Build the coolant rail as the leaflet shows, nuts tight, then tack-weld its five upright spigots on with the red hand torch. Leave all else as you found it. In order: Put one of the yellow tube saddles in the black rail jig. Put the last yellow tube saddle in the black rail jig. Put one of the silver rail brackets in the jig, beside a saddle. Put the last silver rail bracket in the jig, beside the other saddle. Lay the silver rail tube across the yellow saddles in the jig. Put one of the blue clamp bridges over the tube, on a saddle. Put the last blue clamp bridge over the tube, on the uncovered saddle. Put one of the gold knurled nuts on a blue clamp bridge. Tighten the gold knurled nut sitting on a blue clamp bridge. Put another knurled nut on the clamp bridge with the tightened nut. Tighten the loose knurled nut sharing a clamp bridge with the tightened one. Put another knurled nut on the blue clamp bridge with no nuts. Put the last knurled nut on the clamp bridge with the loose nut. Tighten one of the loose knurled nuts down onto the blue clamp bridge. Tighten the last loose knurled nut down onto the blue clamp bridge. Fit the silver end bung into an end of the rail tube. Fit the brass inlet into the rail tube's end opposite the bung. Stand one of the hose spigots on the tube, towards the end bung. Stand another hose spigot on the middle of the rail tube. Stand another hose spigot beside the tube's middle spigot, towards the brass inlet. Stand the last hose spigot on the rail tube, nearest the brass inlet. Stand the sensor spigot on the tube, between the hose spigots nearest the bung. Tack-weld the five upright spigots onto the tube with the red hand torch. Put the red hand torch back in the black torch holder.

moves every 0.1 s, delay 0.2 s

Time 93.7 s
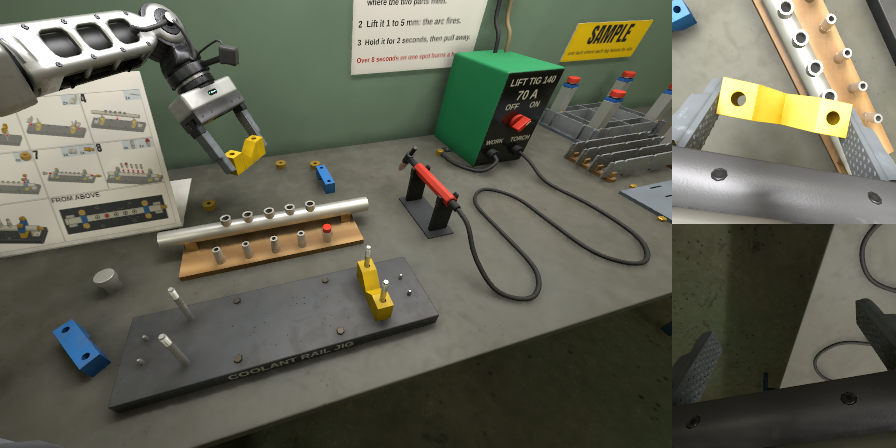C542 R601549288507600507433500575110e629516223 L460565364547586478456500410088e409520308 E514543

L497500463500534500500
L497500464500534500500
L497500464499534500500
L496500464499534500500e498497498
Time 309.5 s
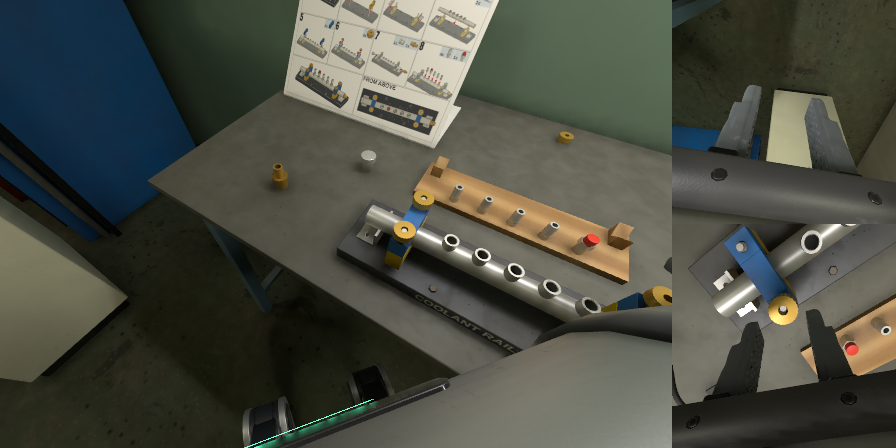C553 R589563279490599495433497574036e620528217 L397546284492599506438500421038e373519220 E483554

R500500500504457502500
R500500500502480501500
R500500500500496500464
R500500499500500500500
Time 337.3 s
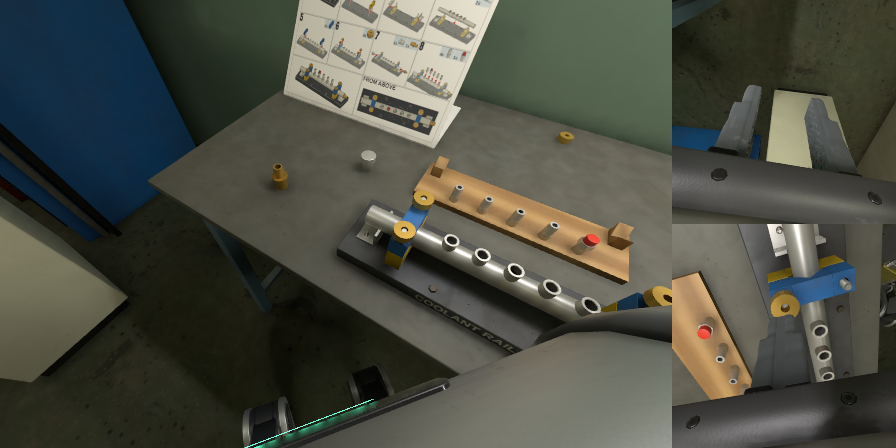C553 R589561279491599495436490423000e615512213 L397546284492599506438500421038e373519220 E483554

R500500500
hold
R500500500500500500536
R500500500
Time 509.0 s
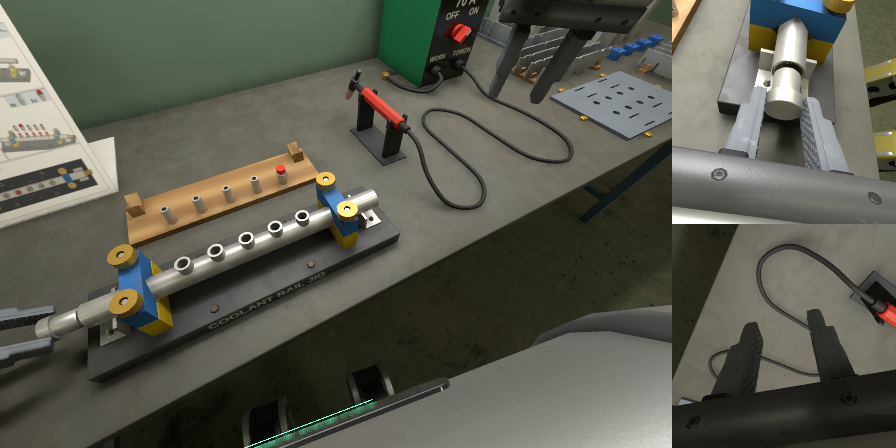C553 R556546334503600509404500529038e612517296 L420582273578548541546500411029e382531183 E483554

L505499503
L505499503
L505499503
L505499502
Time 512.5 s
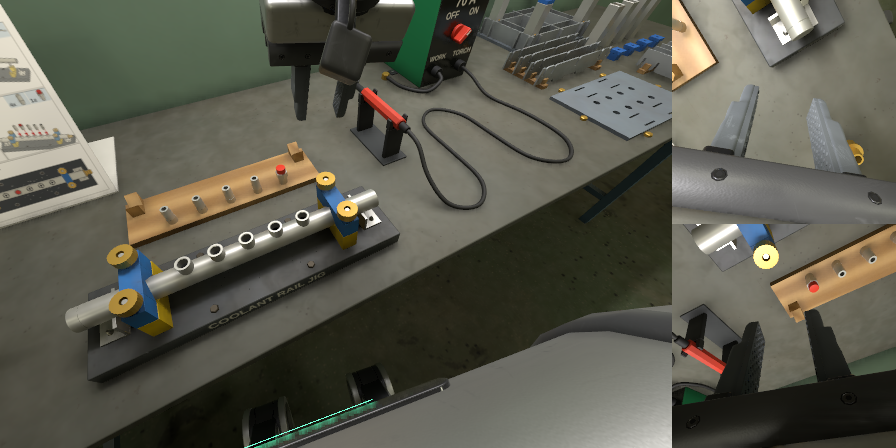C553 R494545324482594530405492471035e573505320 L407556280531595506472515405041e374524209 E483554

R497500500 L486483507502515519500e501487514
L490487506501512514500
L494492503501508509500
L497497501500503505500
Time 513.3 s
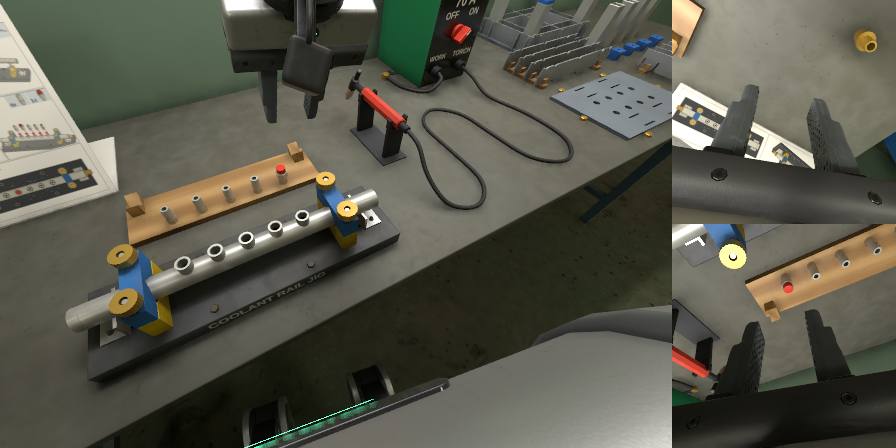C553 R488545323479593532407491465035e569505321 L398545284491599506439499421041e374517220 E483554

B500500508
B500500520
B500500534
L499500499 B500500547
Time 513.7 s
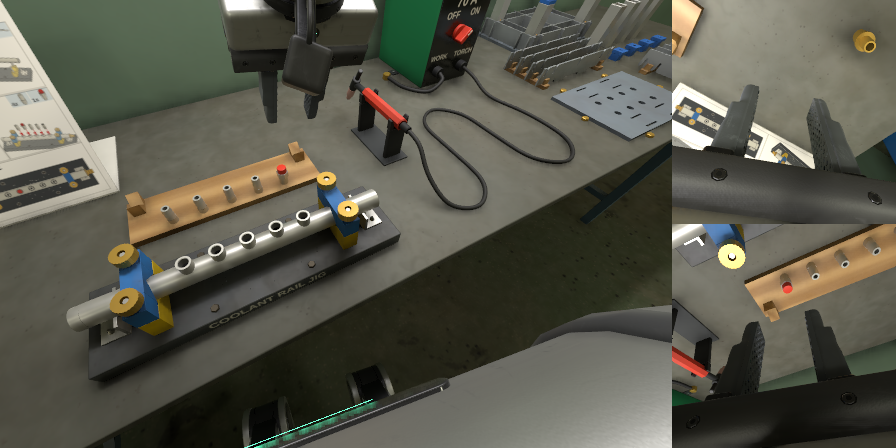C553 R488545323479593532407491465035e569505321 L398545284492599506438499421041e374517220 E483554

R499500500500499500500 B500500557
B500500565
B500500569
R499500499 B500500571
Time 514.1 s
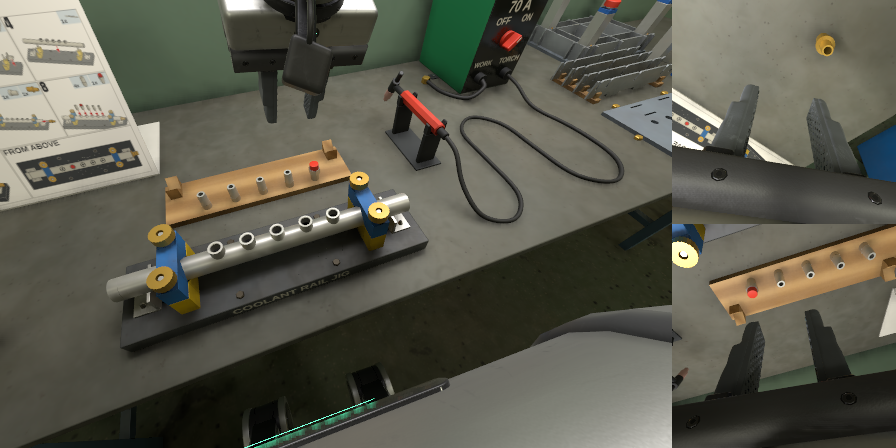C553 R487545323479593531407491465035e569505321 L398545284492599506439500421041e374517220 E483554

B500500569
B500500564
L500500500 B500500557
R501500500 B500500547
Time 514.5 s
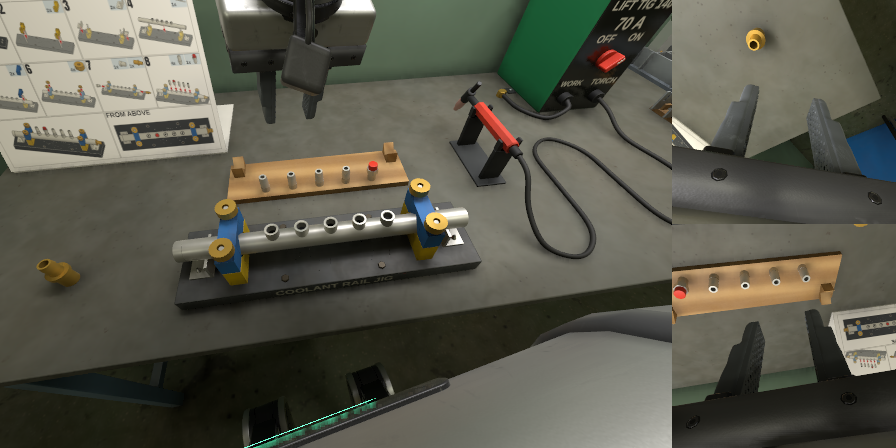C553 R487545323479593531407491465035e566505322 L398545284492599506439500421041e374517216 E483554

B500500535
R501500501 B500500522
R501500501 L501500501
hold
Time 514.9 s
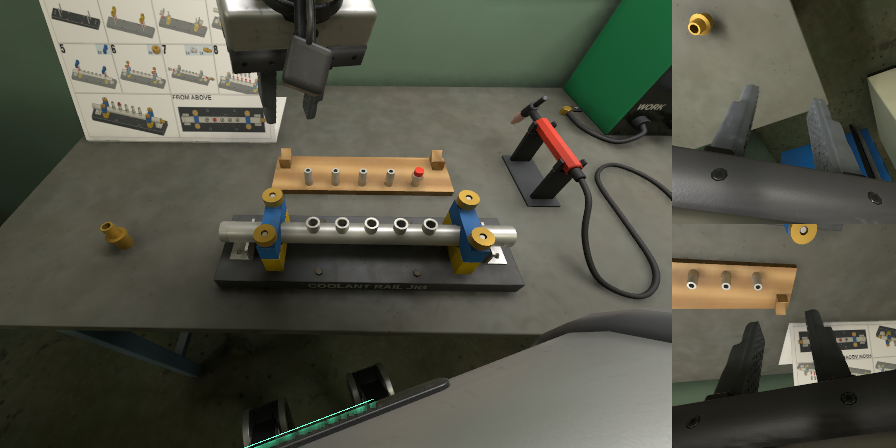C553 R487545323479593531407491465035e568505321 L398545284492599506438500421041e374517218 E483554

R501500500
hold
hold
hold
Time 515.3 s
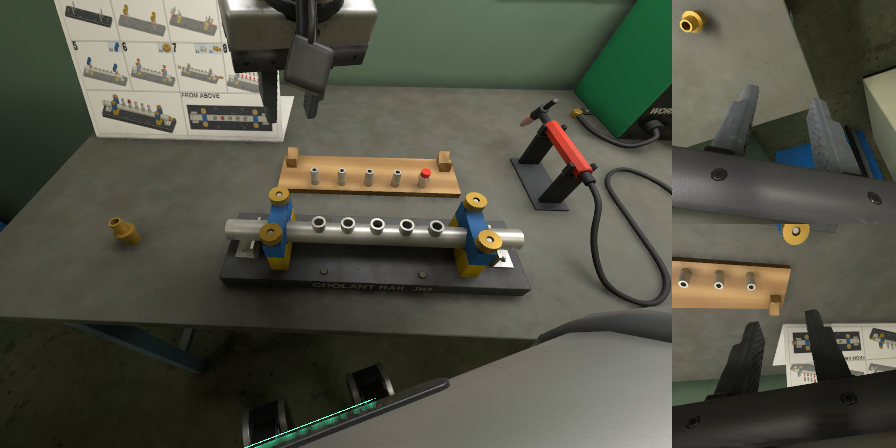C553 R488545323479593531407491465035e569505321 L398545284492599506439500421041e374517220 E483554

R493503499501498500500
R484507497502496501500
R472512495503493501500
R463516494504490502500
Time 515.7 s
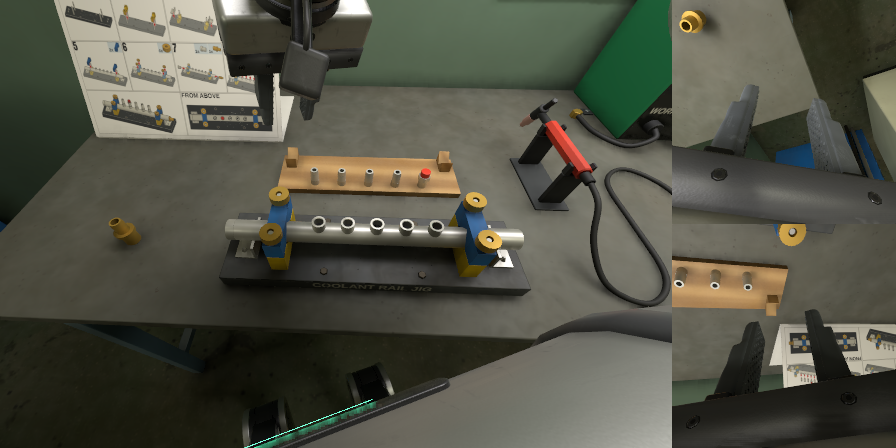C553 R485546323478592532408491462035e568505321 L398545284492599506439500421041e374517220 E483554

R455520493505488502500
R451522492506487502500
R449522491507486503500
R448522491507486503500
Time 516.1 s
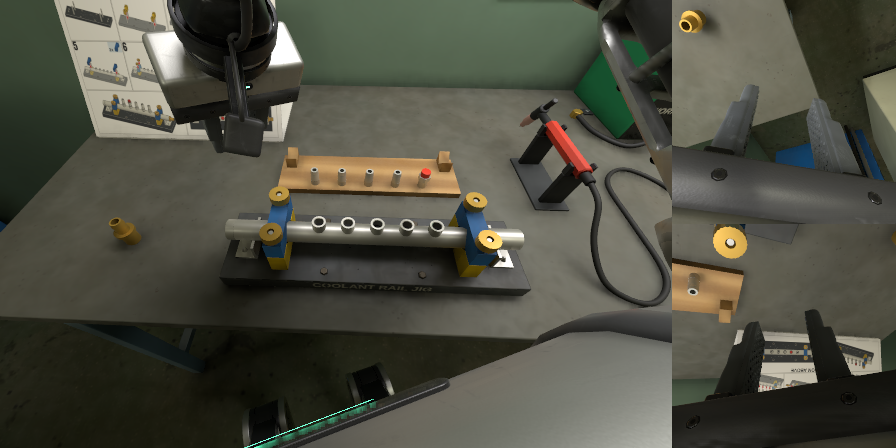C553 R468554320471589534415492448035e555508323 L398545284492599506439499421041e374517220 E483554

R448522491506486503500
R448522491506486503500
R448522491506486503500
R449522490506487503500
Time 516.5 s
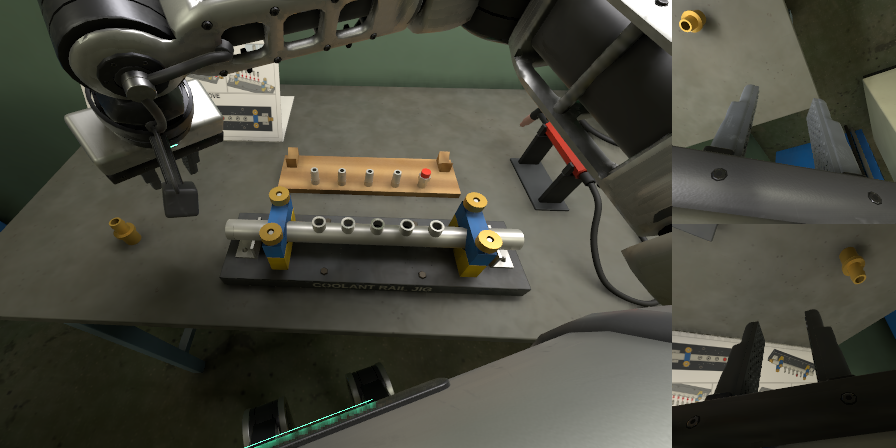C553 R448563317462585535426494433035e537513323 L398545284492599506439499421041e374517220 E483554

R455520491506488503500
R462517493505489503500
R476516496503493502500
R489514499
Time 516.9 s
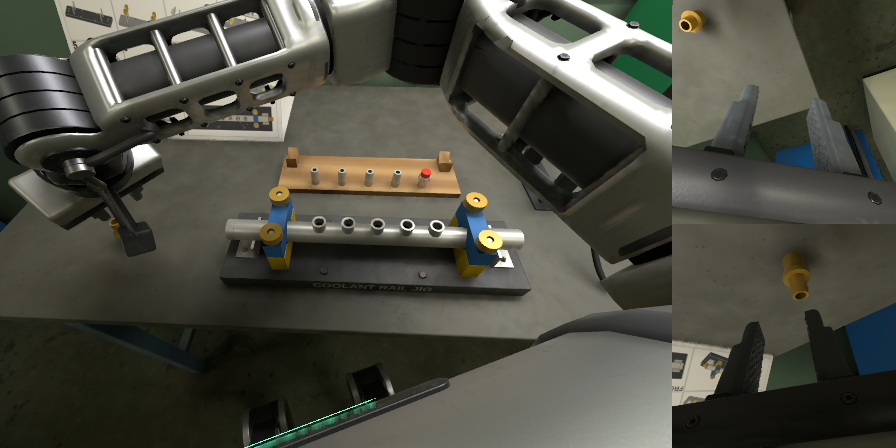C553 R424573312451580533443499418035e520520318 L398545284492599506439499421041e374517220 E483554

R497508501
hold
R500500500
hold
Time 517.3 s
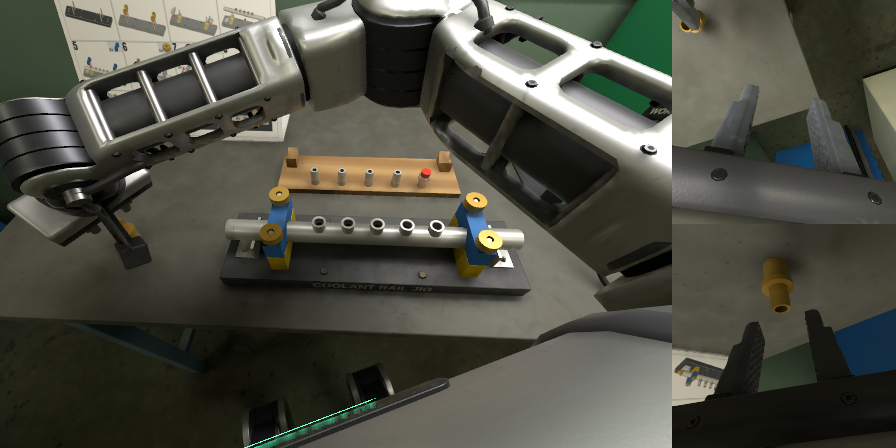C553 R419578311448579533446500416035e515524315 L398545284492599506439500421041e374517220 E483554

R500501500
R498505502
R496510504501499500500
R495515505
R495518505500500500500
R495516504
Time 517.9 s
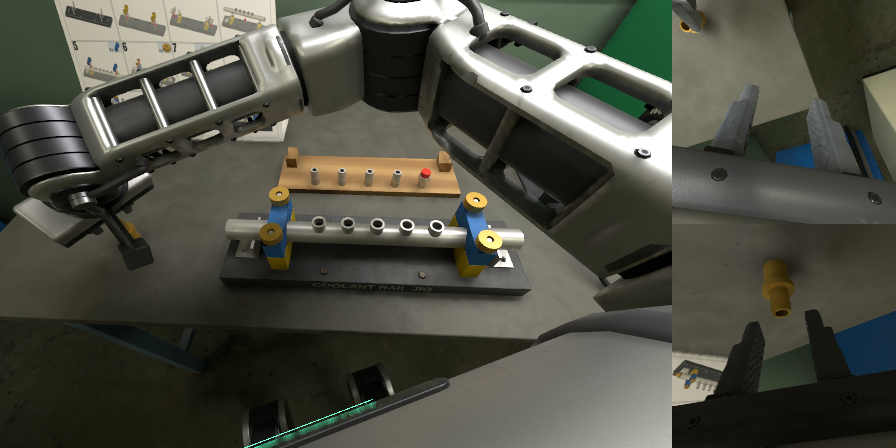C553 R418580312448579533447500415035e515525315 L398545284492599506439500421041e374517220 E483554

R497512503
R498506501
hold
hold
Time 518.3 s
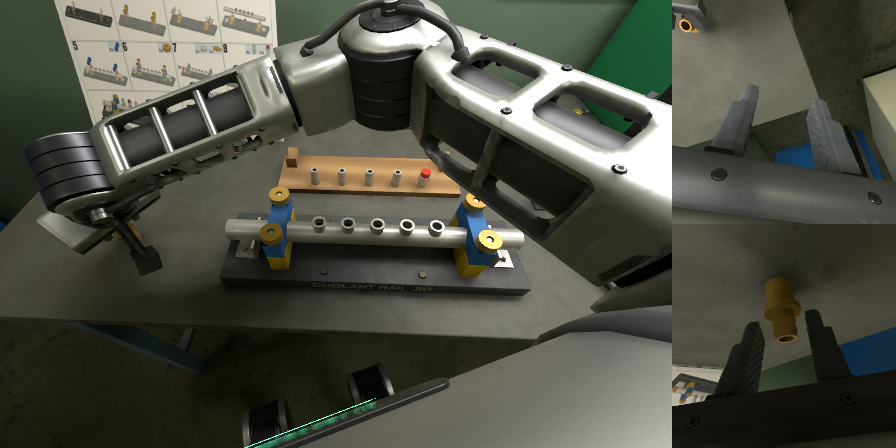C553 R416587314448579533447500415035e513529314 L398545284492599506439500421041e374517220 E483554

R501500500500500500465
hold
hold
hold
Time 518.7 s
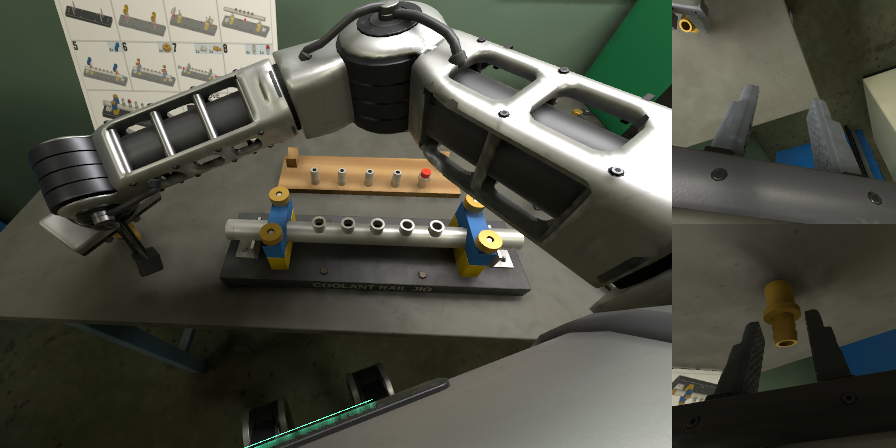C553 R416588314448579533447500415030e513529314 L398545284492599506439500421041e374517220 E483554

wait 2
R500490500
R500478500
R502464500499501500500
R507454499498502501500
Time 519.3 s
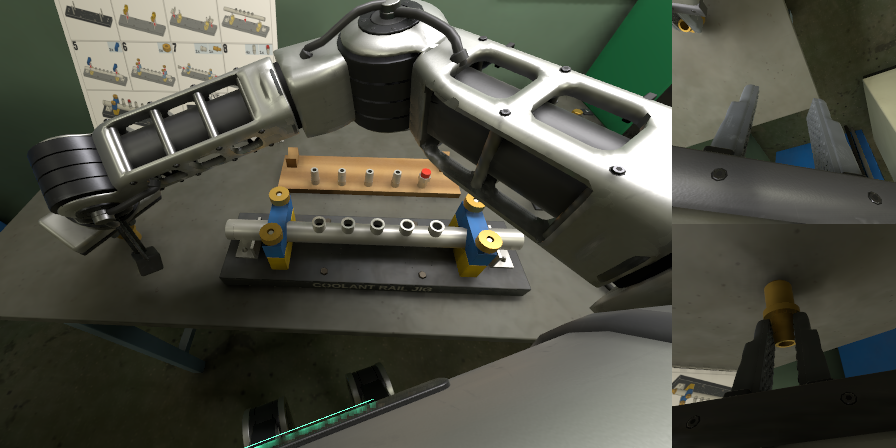C553 R416586314448579533447500415017e513528314 L398545284492599506439500421041e374517220 E483554

R516448498495505502500
R525448498491509503500
R537455498487513504500
R548465497484516505500
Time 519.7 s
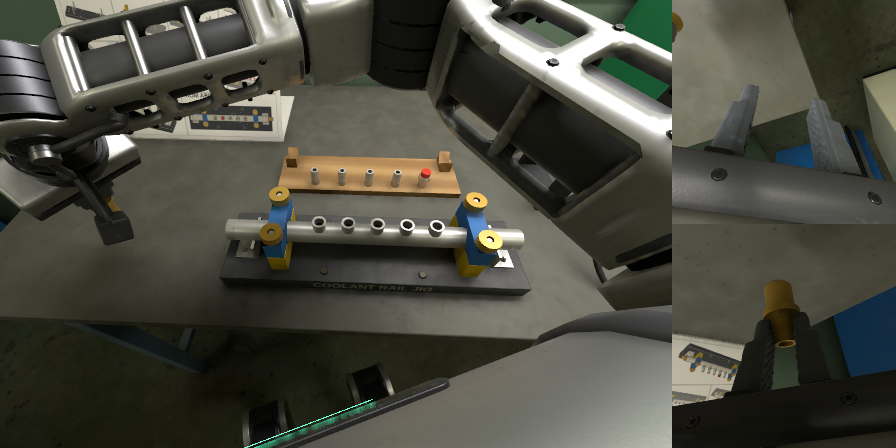C553 R419570313448579532445498417017e518518316 L398545284492599506439500421041e374517220 E483554

R555477496482518505500
R559487495480520506500
R562495495479521506500
R563500495478521506500
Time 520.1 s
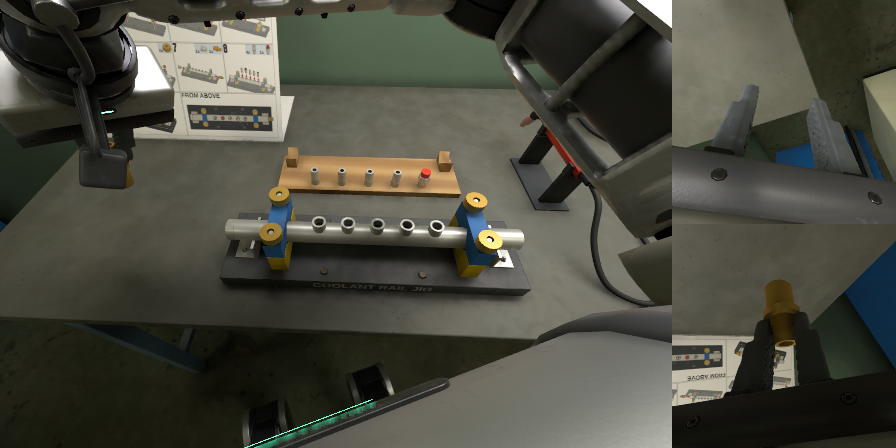C553 R440551312449582525428474436017e536512322 L398545284492599506439500421041e374517220 E483554

R562502495478521506500
R561501496479521506500
R562501496479522506500
R562501495478522506500
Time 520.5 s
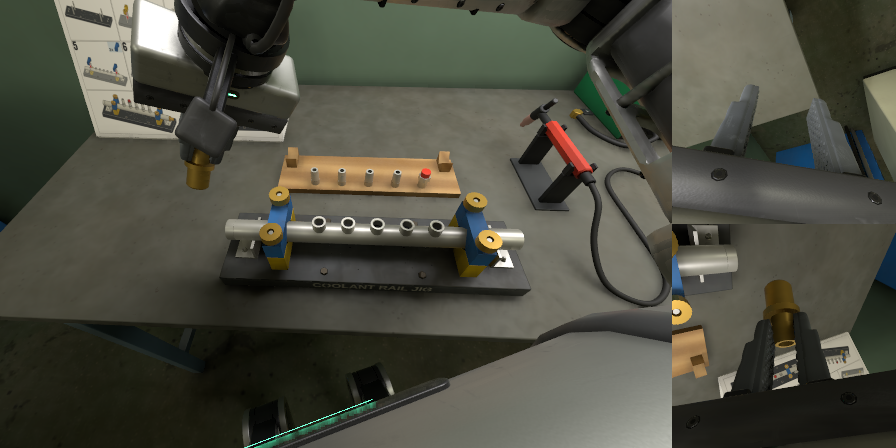C553 R467549310447583515417451473017e564518325 L398545284492599506439500421041e374517220 E483554

R561501495478521506500
R561501495478521506500e571511449
R561500495478521506500e568506436
R561499496479521506500
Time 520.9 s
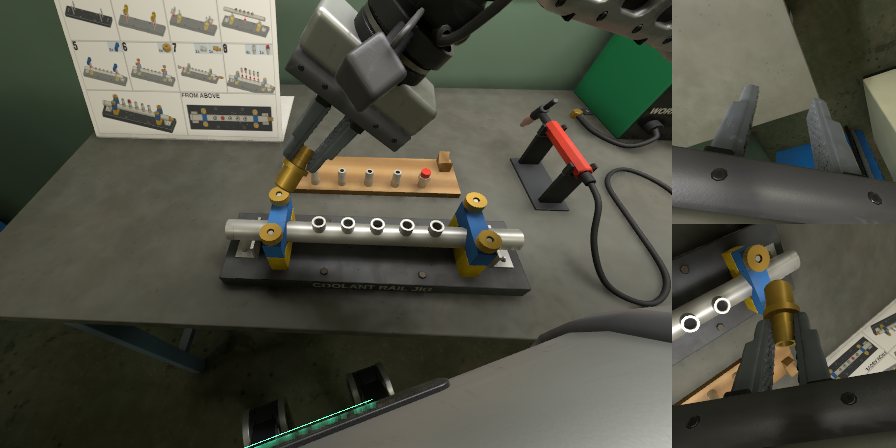C553 R495549308442581507421442518017e595525313 L398545284492599506439500421041e374517220 E483554

R561500496479521506500
R561500496478521507500
R561499497478521507500e523498415
R561499497479521506500
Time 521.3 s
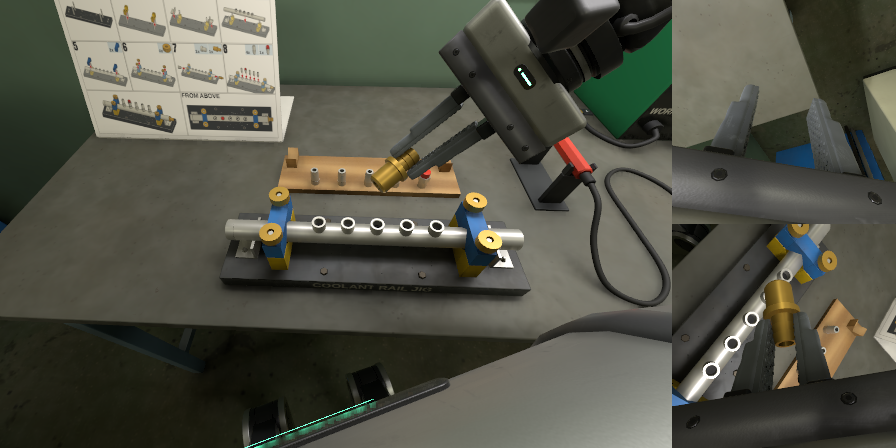C553 R522549306436577501438447559017e622526281 L398545284492599506439500421041e374517220 E483554

R561499497479521506500
R562500497479521506500
R562502498479521506500
R560507498479520506500
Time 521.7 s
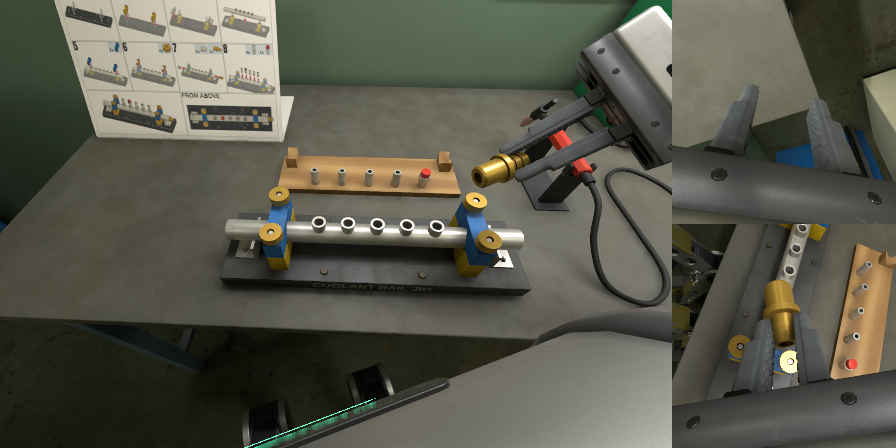C553 R545549305429570499463463585017e628525247 L398545284492599506439500421041e374517220 E483554

R549520498482517505500
R537534499487513504500e496499487
R522542500492508502500e499503495
R509544500e501503501
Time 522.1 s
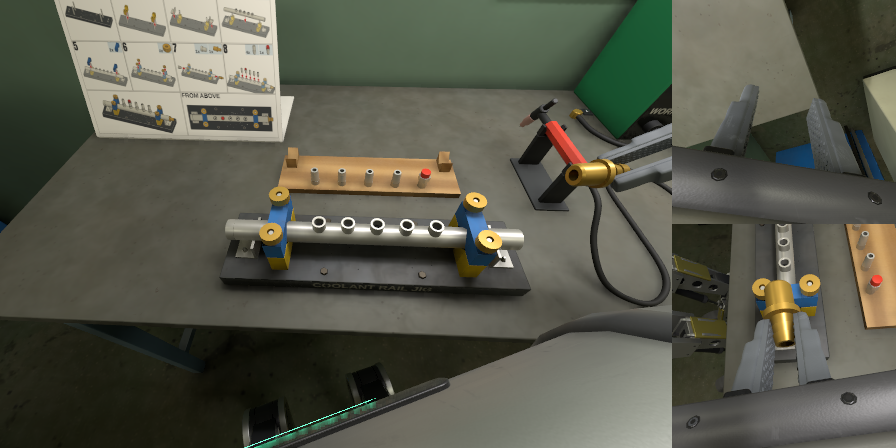C553 R573552304422562502496493600017e625522232 L398545284492599506439500421041e374517220 E483554

R502544500e502503505
R500542500e502506507
R500532500
R501522499
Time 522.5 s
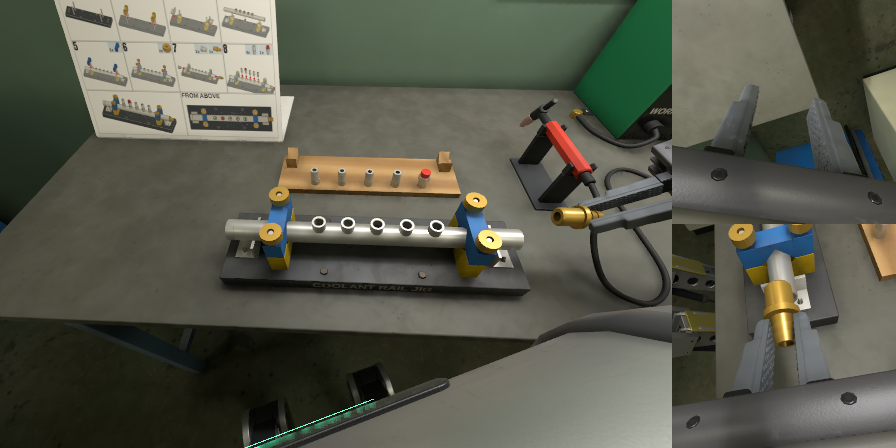C553 R579571304421561503503500600017e625524232 L398545284492599506439500421041e374517220 E483554

R501511500
R500503500
hold
hold
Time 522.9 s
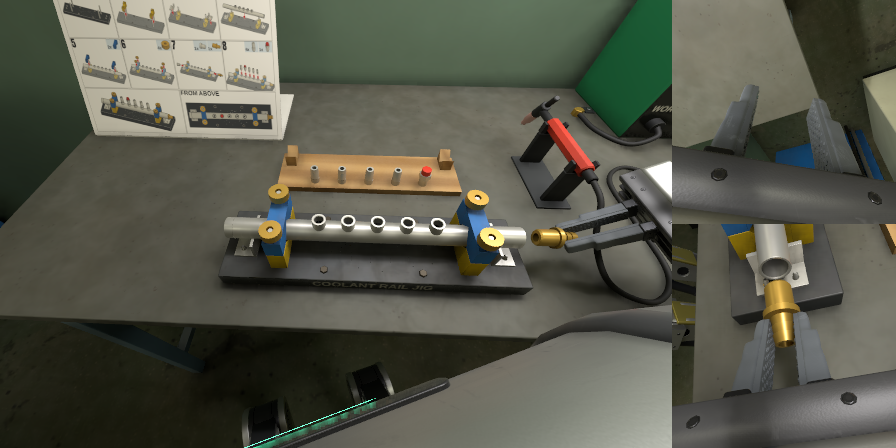C553 R579581304421561503503500600017e626524234 L398544284492599506439500421041e374517220 E483554

hold
R498500500
R495500500
R494499500
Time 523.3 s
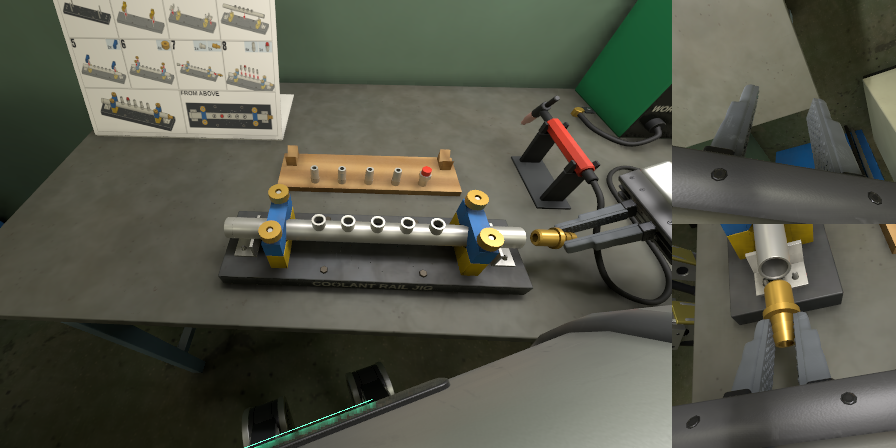C553 R579581304421561503504500600017e626524234 L398544284492599506439500421041e374517220 E483554

R495499500
R495500501
R494500501
R494500500
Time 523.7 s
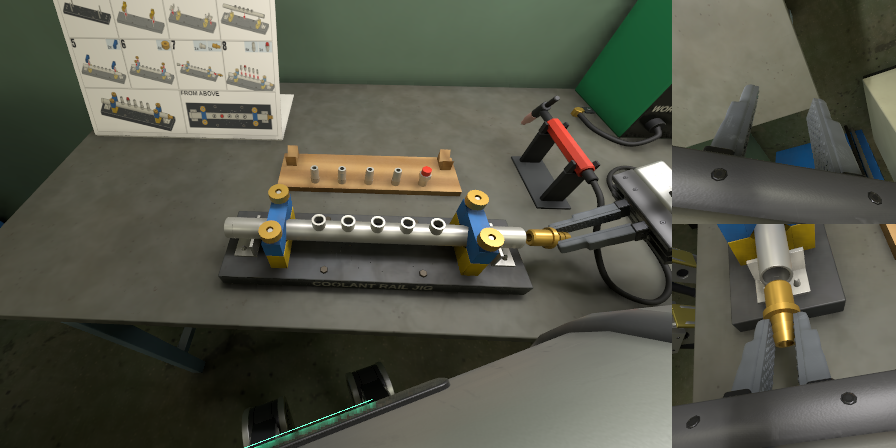C553 R577581304421561503504500600017e626524234 L398544284492599506439500421041e374517220 E483554

R494499500
R494499500
R495500500
R495500500
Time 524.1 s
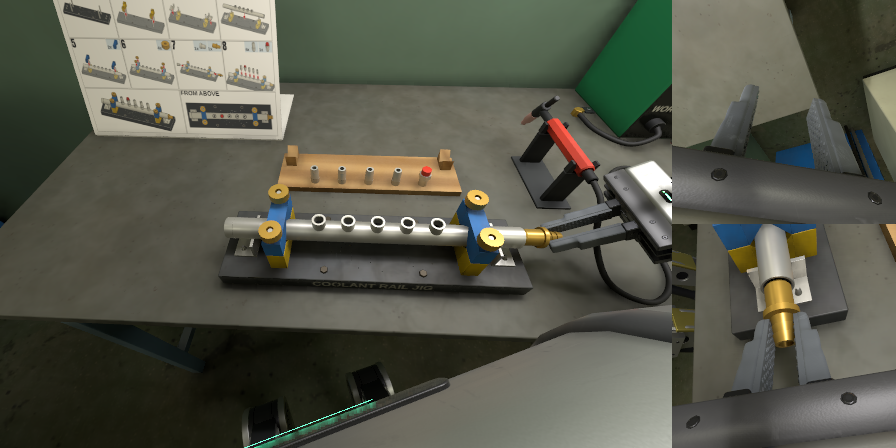C553 R574581304421561503504500600017e626524235 L398544284492599506439500421041e374517220 E483554

R494499500
R493498500
R494498500
R495499500
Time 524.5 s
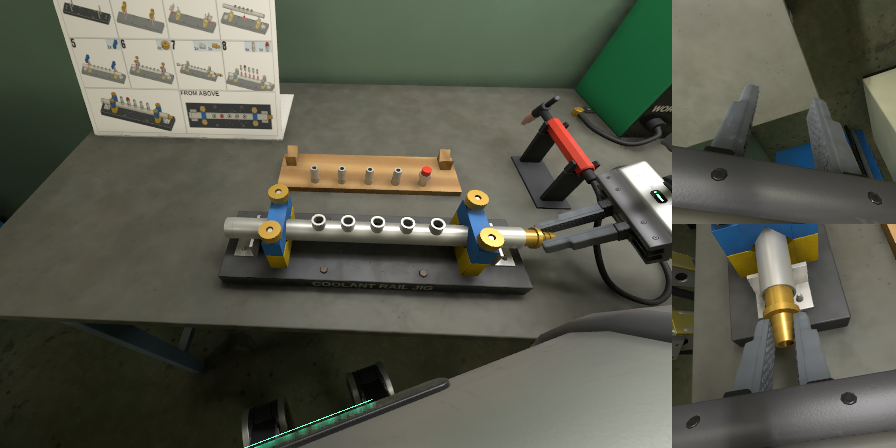C553 R572581304421562503504500600017e626524235 L398544284492599506439500421041e374517220 E483554

R495499500
R494499500
R494499500
R494499500
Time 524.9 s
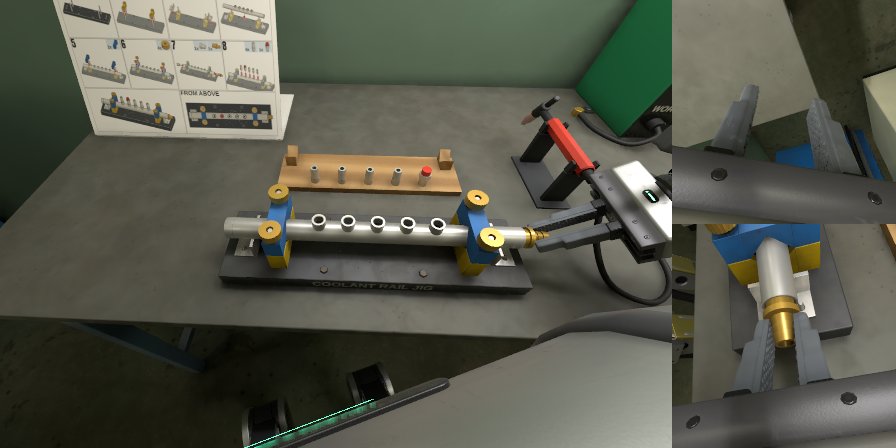C553 R569581304421562503504500600017e626523236 L398544284492599506439500421041e374517220 E483554

R500500500500500500500
R502499500
hold
hold
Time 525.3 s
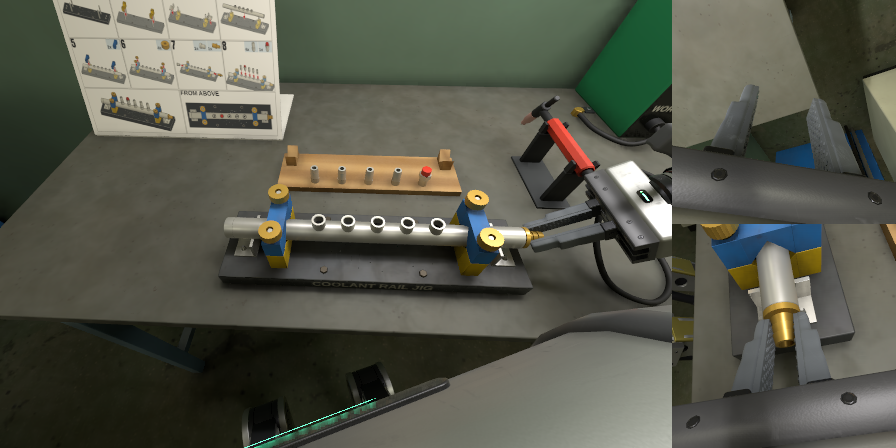C553 R568581304421562503504500600017e626523236 L398544284492599506439500421041e374517220 E483554

hold
hold
R500500500
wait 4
R500500500500500500513
hold
hold
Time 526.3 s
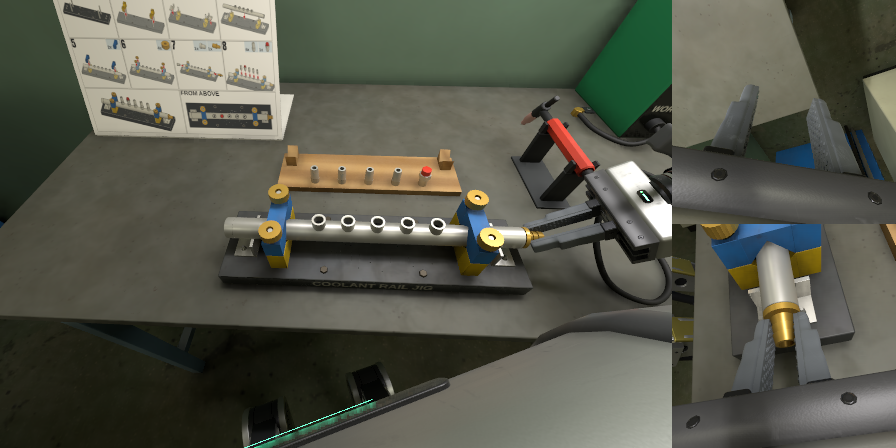C553 R568581304421562503504500600017e626523236 L398544284492599506439500421041e374517220 E483554

hold
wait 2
R505492500
R510482499
R510470499
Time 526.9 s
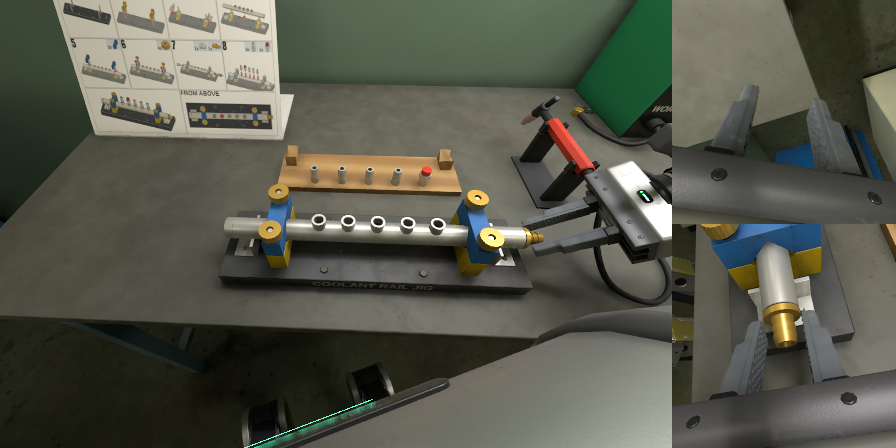C553 R568580304421562503504500600030e626523236 L398544284492599506439500421041e374517220 E483554

R506461501
R492464511499500494500
R477473521499500486500
R466487529499500480500
